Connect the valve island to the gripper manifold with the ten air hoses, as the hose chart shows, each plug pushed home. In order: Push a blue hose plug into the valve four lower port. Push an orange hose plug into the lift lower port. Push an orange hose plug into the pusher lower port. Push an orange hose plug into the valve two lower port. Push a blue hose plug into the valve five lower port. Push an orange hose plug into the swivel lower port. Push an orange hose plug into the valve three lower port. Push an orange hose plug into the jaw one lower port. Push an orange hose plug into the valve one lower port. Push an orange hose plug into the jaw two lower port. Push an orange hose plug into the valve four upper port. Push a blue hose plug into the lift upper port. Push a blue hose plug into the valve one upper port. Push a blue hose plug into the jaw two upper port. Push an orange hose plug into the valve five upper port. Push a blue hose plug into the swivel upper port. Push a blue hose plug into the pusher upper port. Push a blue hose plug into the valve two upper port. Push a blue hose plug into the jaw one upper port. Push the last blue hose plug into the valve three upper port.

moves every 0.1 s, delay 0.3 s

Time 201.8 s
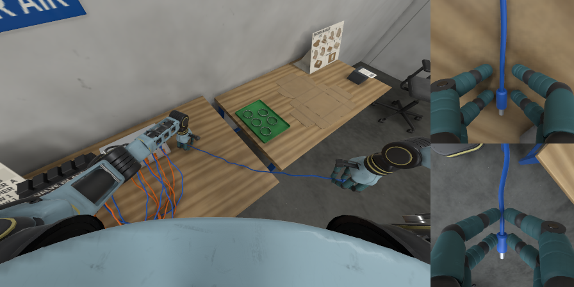C558 R617630290500600500524500597002t519491630i519509629m481512630r481488630e620515243 L462676357500600500461500408022t519518631i519481631m481481631r481519631e432594292 E500560

hold
hold
Lt500496500i500504500m500504500r500495500
Lt500496500i500504500m500504500
Lt500496500i500504500r500495500
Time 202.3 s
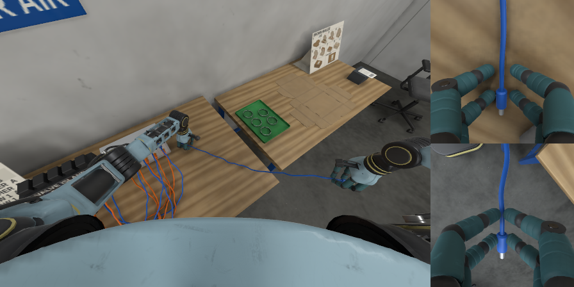C558 R617630291500600500524500597002t519491630i519509630m481512630r481488630e620515243 L462676357500600500461500408016t519516631i519484631m481484631r481517631e433594292 E500560

Lt500496500i500504500m500499500r500499500
Lt500497499i500505498m500506498r500493498
Lt500488494i500519491m500521490r500478490
Lt500481489i500529483m500532482r500467482
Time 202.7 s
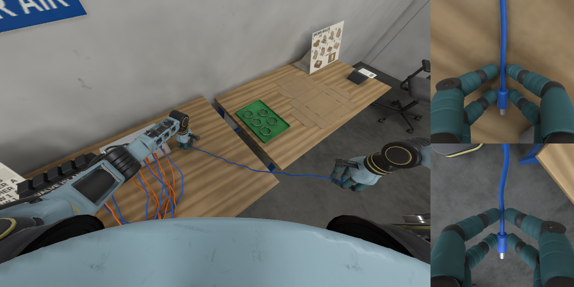C558 R617630291500600500524500597002t519491630i519509630m481512630r481488630e620515243 L462676357500600500461500408008t519512631i519488631m481486631r481515631e433594292 E500560

R498499500 L500496498r500468482
R495499501500499500500 L500486497t500481489i500528482m500531481r500468481
R492498502500497500500 L503472493
R490498502500496500500 L506458485
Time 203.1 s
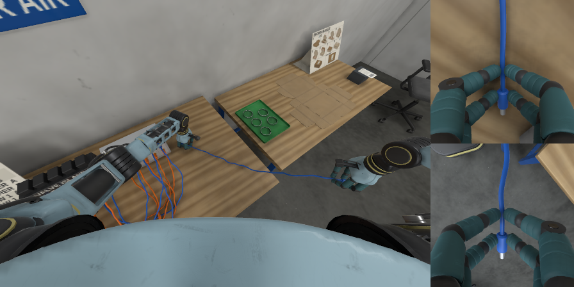C558 R616629291500600500524500597002t519491630i519509630m481512630r481488630e620515243 L462676356500600500461500408002t519510630i519491630m481489630r481513630e432594291 E500560

R487497503500496500500 L509448478i500527483m500530482e470497492
R485497504500495500500i500472482 L511443473m500531481
R482497506501494500500 L512440472t500480489i500528482r500468481
R480497507501493500500 L512440471
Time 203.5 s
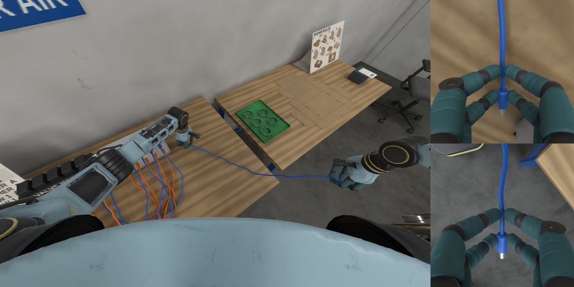C559 R614629291500600500520500598002t519491630i519509629m481512630r481488630e620515243 L464664353500600501461501408002t519510630i519491629m481489630r481513630e424594288 E500560

R478497509501492500500 L507441469
R477496509500492500500 L499443466499499500500
R476497509500492500500 L486449463499497500500
R476496509500492500500 L473457461499496500500e462487485
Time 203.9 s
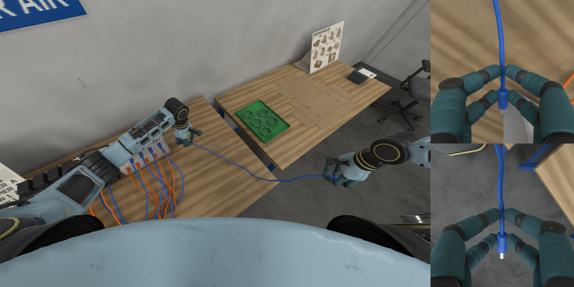C558 R608628294500600500513500599002t519491630i519509629m481512630r481488630e621516244 L468645344500600501461501408002t519509630i519491629m481489630r481513630e417593286 E500560

R476496509501491501500 L461468461499495500500e454481479
R475496508501491501500 L451479462498494500500e450478471
R476496509500492500500 L446488463498493500500
R477497509500492500500 L443493464498493501500
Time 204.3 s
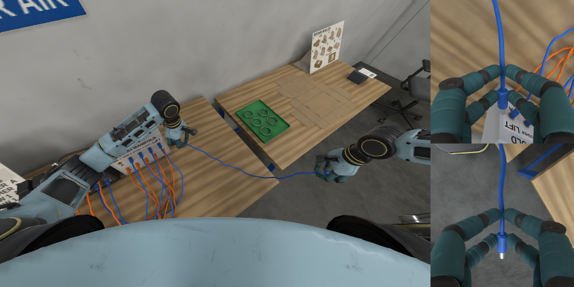C558 R600627298500600500503500600002t519491630i519509629m481512630r481488630e622520246 L462630332500600502464502407002t519509630i519491629m481489630r481513630e405589281 E500560

R478497509500492500500 L442496465499493501500
R480497507501493501500e503518508 L441497466499493501500
R482497506501493500500e503516507 L442497467499493500500
R485497505501494500500 L443496467499494500500
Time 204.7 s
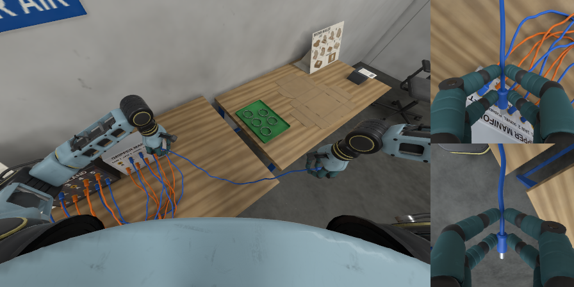C558 R593627301500600500494500600002t519491630i519509629m481512630r481488630e625526249 L444627321500600501472501404002t519509630i519491629m481489630r481513630e389581268 E500560

R487498504500495500500 L449496470499495500500
R490498504 L458496476499496501500
R493499503500498501500 L471497483499497500500
L484498491499498500500
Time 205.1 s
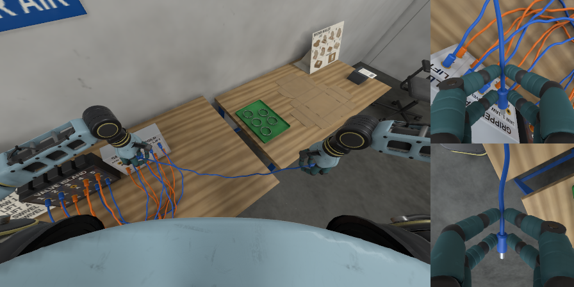C558 R589626303500600500487500599002t519491630i519509629m481512630r481488630e626529250 L427626312500600501478501402002t519509630i519491629m481489630r481513630e378567256 E500560

hold
hold
L499499498
hold
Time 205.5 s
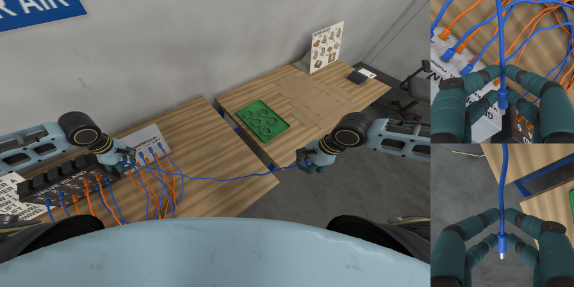C558 R586626305500600500485500599002t519491630i519509629m481512630r481488630e626533251 L418626307500600500481500402002t519509630i519491629m481489630r481513630e374547249 E500560

hold
hold
hold
B500501501
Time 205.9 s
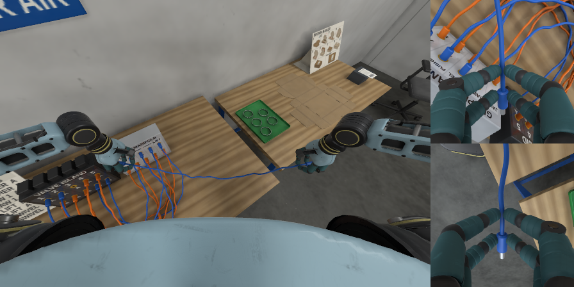C558 R586626305499600500485500599002t519491630i519509629m481512630r481488630e627533251 L418625307500600500481500402002t519509630i519491629m481489630r481513630e374547249 E500560

B498504508
B495510520
B492518534
B490524546
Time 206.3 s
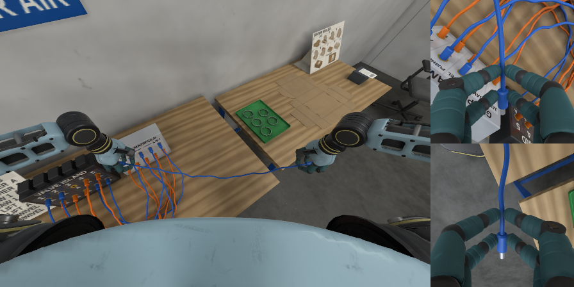C559 R586626304499600500485500599002t519491630i519509629m481512630r481488630e626533251 L418625307500600500481500402002t519509630i519491629m481489630r481513630e373547249 E500560

B487529556
R497498498500500499500 B484534564
B483537570
B482538574
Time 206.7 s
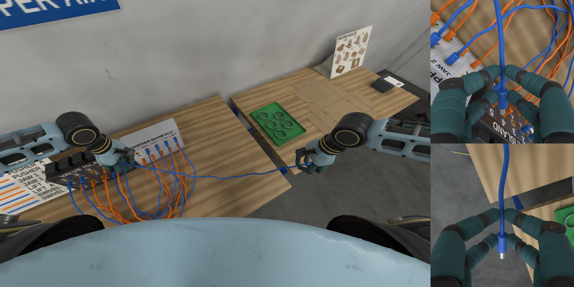C559 R586626304499600500485500599002t519491630i519509629m481512630r481488630e626532251 L417625307500600500481500402002t519509630i519491629m481489630r481513630e373546248 E500560

B482538574
B482537572
B483534567
B485531560
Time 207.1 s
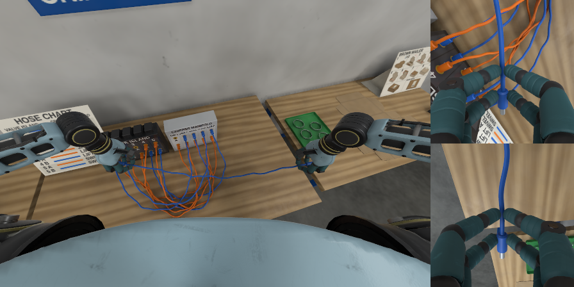C559 R586625304500600500485500599002t519491630i519509629m481512630r481488630e627532251 L418626307500600500481500402002t519509630i519491629m481489630r481513630e374546248 E500560

B488526551
B491520539
B494514526
B498507513
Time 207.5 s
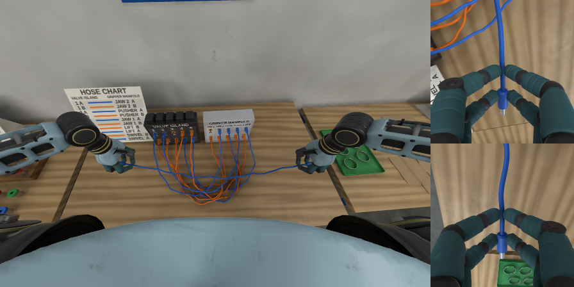C558 R587625305500600500485500599002t519491630i519509629m481512630r481488630e628533252 L418626307500600500481500402002t519509630i519491629m481489630r481513630e375547249 E500560

hold
hold
hold
hold
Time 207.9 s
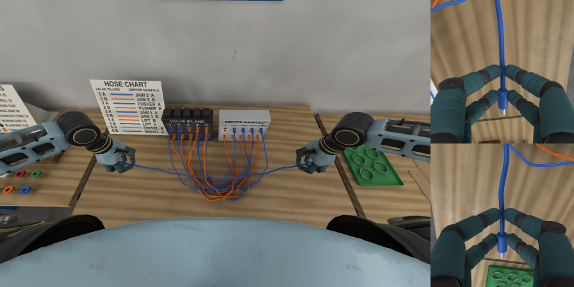C558 R587625305500600500485500599002t519491630i519509629m481512630r481488630e627533252 L418626307500600500481500402002t519509630i519491629m481489630r481513630e375547249 E500560

hold
hold
hold
hold
